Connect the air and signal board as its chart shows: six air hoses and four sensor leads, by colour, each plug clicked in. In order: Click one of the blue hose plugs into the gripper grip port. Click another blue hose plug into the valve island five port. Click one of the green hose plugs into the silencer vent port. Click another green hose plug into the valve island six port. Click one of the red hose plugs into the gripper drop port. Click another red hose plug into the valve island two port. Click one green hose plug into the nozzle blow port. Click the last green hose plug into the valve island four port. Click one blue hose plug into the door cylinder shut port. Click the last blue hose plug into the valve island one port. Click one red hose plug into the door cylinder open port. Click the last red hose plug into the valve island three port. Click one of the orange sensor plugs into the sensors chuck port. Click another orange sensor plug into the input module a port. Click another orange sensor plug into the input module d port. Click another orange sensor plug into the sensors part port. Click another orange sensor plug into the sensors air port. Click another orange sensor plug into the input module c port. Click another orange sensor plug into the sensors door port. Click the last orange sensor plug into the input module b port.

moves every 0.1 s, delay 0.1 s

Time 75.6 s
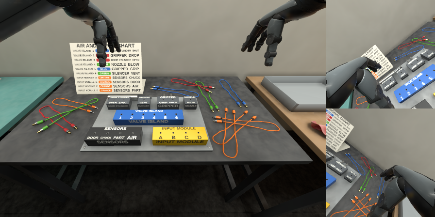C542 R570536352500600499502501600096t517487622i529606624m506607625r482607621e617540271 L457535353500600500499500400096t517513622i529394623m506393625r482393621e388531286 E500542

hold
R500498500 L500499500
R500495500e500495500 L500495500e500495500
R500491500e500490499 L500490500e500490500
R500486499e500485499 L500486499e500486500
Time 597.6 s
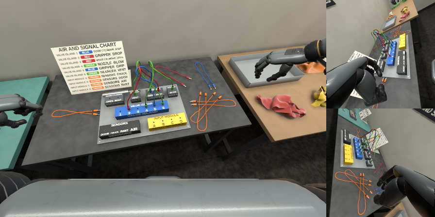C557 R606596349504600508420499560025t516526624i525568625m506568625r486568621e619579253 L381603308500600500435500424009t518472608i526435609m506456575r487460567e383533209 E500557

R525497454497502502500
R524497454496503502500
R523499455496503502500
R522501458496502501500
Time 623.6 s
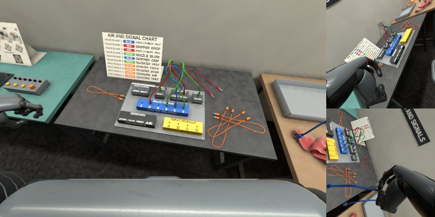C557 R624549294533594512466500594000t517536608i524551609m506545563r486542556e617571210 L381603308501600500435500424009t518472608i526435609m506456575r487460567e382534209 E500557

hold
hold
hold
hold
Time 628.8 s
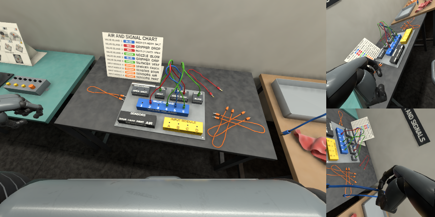C557 R624549294533594512466500594000t517536608i524551609m506545563r486542556e617571210 L381603308501600500435500424009t518472608i526435609m506456575r487460567e382534209 E500557

hold
hold
hold
hold
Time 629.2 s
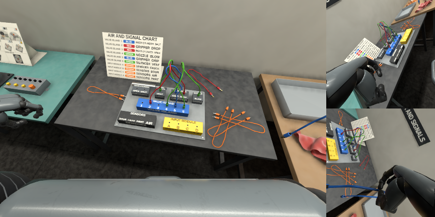C557 R624549294533594512466500594000t517536608i524551609m506545563r486542556e617571210 L381603308501600500435500424009t518472608i526435609m506456575r487460567e382534209 E500557

hold
hold
hold
hold
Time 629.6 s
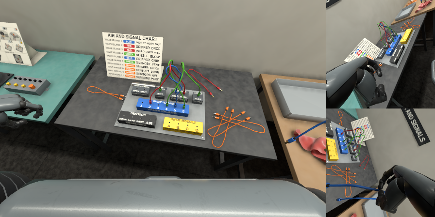C557 R624549294533594512466500594000t517536608i524551609m506545563r486542556e617571210 L381603308501600500435500424009t518472608i526435609m506456575r487460567e382534209 E500557

hold
hold
hold
hold
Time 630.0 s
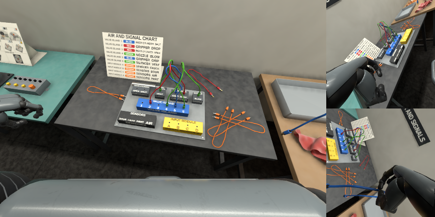C557 R624549294533594512466500594000t517536608i524551609m506545563r486542556e617571210 L381603308501600500435500424009t518472608i526435609m506456575r487460567e382534209 E500557

hold
hold
hold
hold
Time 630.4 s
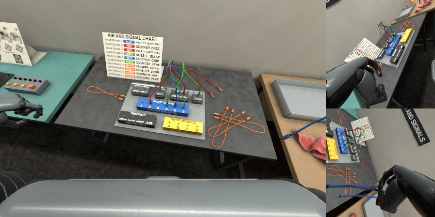C557 R624549294533594512466500594000t517536608i524551609m506545563r486542556e617571210 L381603308501600500435500424009t518472608i526435609m506456575r487460567e382534209 E500557

hold
hold
hold
hold
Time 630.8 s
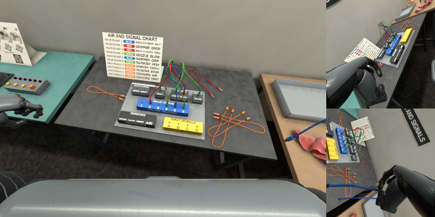C557 R624549294533594512466500594000t517536608i524551609m506545563r486542556e617571210 L381603308501600500435500424009t518472608i526435609m506456575r487460567e382534209 E500557

hold
hold
hold
hold
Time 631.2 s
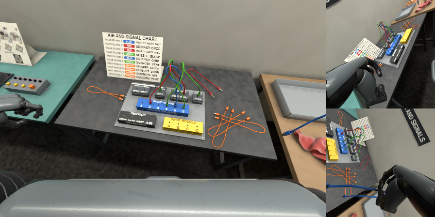C557 R624549294533594512466500594000t517536608i524551609m506545563r486542556e617571210 L381603308501600500435500424009t518472608i526435609m506456575r487460567e382534209 E500557

hold
hold
hold
hold
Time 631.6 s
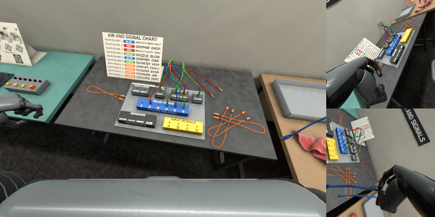C557 R624549294533594512466500594000t517536608i524551609m506545563r486542556e617571210 L381603308501600500435500424009t518472608i526435609m506456575r487460567e382534209 E500557

hold
hold
hold
hold
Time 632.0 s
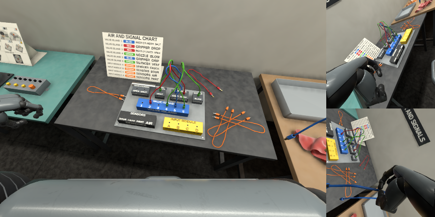C557 R624549294533594512466500594000t517536608i524551609m506545563r486542556e617571210 L381603308501600500435500424009t518472608i526435609m506456575r487460567e382534209 E500557

hold
hold
hold
hold
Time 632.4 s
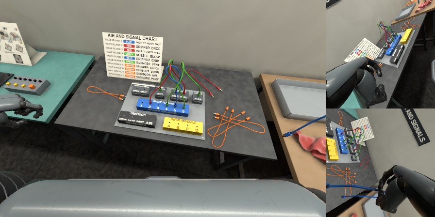C557 R624549294533594512466500594000t517536608i524551609m506545563r486542556e617571210 L381603308501600500435500424009t518472608i526435609m506456575r487460567e382534209 E500557

hold
hold
hold
hold
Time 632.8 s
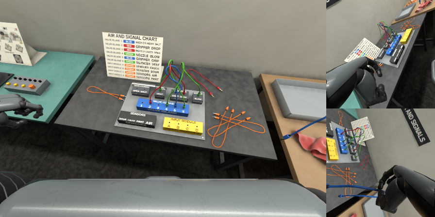C557 R624549294533594512466500594000t517536608i524551609m506545563r486542556e617571210 L381603308501600500435500424009t518472608i526435609m506456575r487460567e382534209 E500557

hold
hold
hold
hold
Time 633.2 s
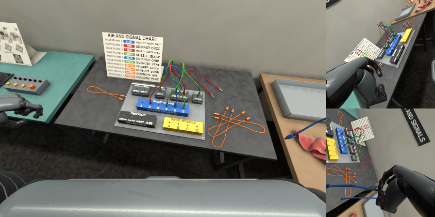C557 R624549294533594512466500594000t517536608i524551609m506545563r486542556e617571210 L381603308501600500435500424009t518472608i526435609m506456575r487460567e382534209 E500557

hold
hold
hold
hold
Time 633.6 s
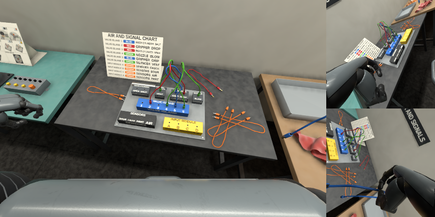C557 R624549294533594512466500594000t517536608i524551609m506545563r486542556e617571210 L381603308501600500435500424009t518472608i526435609m506456575r487460567e382534209 E500557

hold
hold
hold
hold
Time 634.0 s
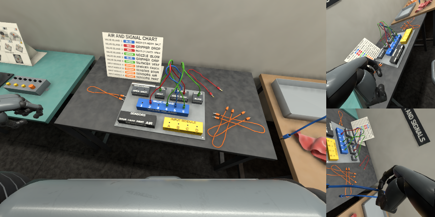C557 R624549294533594512466500594000t517536608i524551609m506545563r486542556e617571210 L381603308501600500435500424009t518472608i526435609m506456575r487460567e382534209 E500557

hold
hold
hold
hold
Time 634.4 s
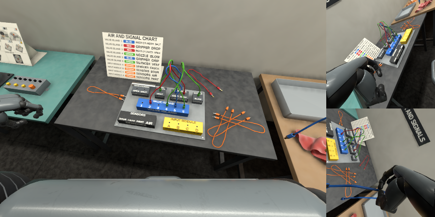C557 R624549294533594512466500594000t517536608i524551609m506545563r486542556e617571210 L381603308501600500435500424009t518472608i526435609m506456575r487460567e382534209 E500557

hold
hold
hold
hold
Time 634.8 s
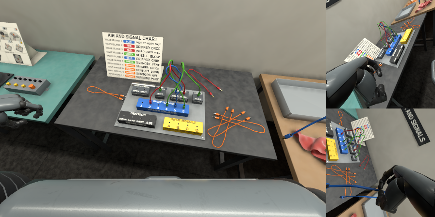C557 R624549294533594512466500594000t517536608i524551609m506545563r486542556e617571210 L381603308501600500435500424009t518472608i526435609m506456575r487460567e382534209 E500557

hold
hold
hold
hold
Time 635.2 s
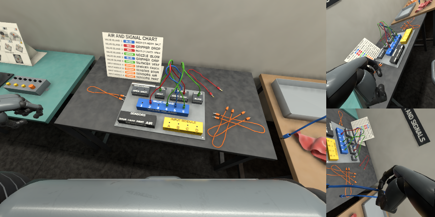C557 R624549294533594512466500594000t517536608i524551609m506545563r486542556e617571210 L381603308501600500435500424009t518472608i526435609m506456575r487460567e382534209 E500557

hold
hold
hold
hold
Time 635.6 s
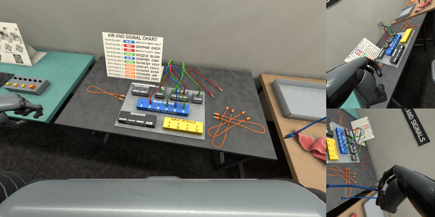C557 R624549294533594512466500594000t517536608i524551609m506545563r486542556e617571210 L381603308501600500435500424009t518472608i526435609m506456575r487460567e382534209 E500557

hold
hold
hold
hold
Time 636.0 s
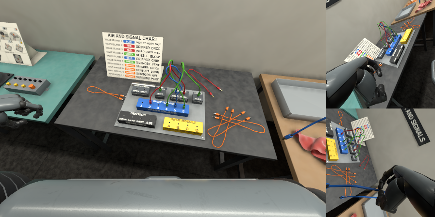C557 R624549294533594512466500594000t517536608i524551609m506545563r486542556e617571210 L381603308501600500435500424009t518472608i526435609m506456575r487460567e382534209 E500557

hold
hold
hold
hold
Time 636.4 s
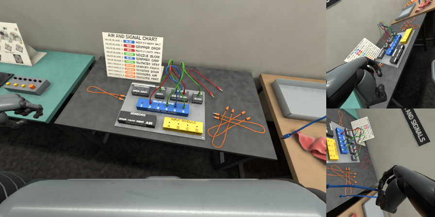C557 R624549294533594512466500594000t517536608i524551609m506545563r486542556e617571210 L381603308501600500435500424009t518472608i526435609m506456575r487460567e382534209 E500557

hold
hold
hold
hold
